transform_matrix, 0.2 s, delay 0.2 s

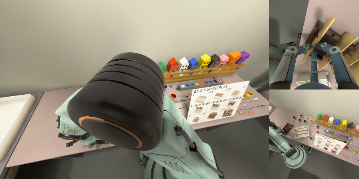R 178 415 62, 1 0 -100, 98 -19 1, 15, tips 0 -16 147, 13 7 147, -13 8 147. Base. Camera 47 197 685, 59 -11 -80, -18 -98 0
matrix: 0.195 0.981 0.005 0.178 0.981 -0.195 -0.004 0.415 -0.003 0.006 -1.000 0.062; gripper: 0.015; thumb: 0.000 -0.016 0.147; index: 0.013 0.007 0.147; middle: -0.013 0.008 0.147
base: 0.000 0.000 0.000

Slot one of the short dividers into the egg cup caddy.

matrix: 0.194 0.981 0.006 0.178 0.981 -0.194 -0.003 0.415 -0.002 0.007 -1.000 0.059; gripper: 0.000; thumb: 0.000 -0.008 0.147; index: 0.004 0.003 0.146; middle: -0.005 0.003 0.146
